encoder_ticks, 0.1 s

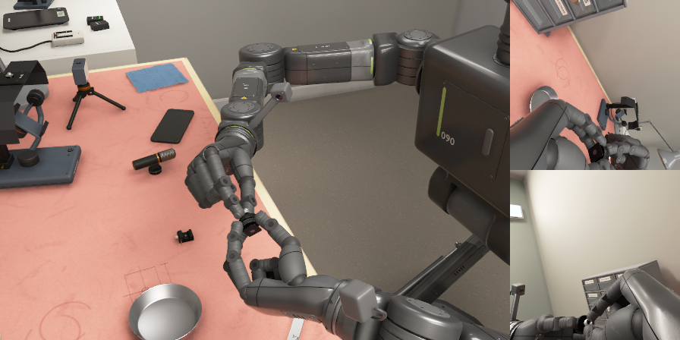R joints 92 28 -81 91 -2 -6 137, 592 100 222, 7 95 -30, 82 12 56, 0, tips 13 37 124, 16 55 126, 7 45 63, -10 43 56, -22 42 51. L joints 73 50 -51 89 129 -41 71, 593 130 215, -8 -97 23, -84 19 51, 14, tips 16 -30 124, 23 -59 125, 6 -60 125, -10 -43 56, -22 -42 51. Torso joints 211. Camera 771 526 616, -34 -74 -58, -91 42 0
3094,2368,1121,3084,2026,1985,3612,0,13,37,124,16,55,126,7,45,63,-10,43,56,-22,42,51,2874,2621,1464,3057,3515,1576,2854,14,16,-30,124,23,-59,125,6,-60,125,-10,-43,56,-22,-42,51,211

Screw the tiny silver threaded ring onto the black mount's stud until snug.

3255,2369,962,3131,2255,1862,3723,0,18,46,121,18,45,122,7,45,63,-10,44,56,-21,41,51,2875,2620,1461,3056,3512,1578,2855,0,17,-55,115,21,-46,121,6,-49,119,-11,-42,56,-22,-42,51,211
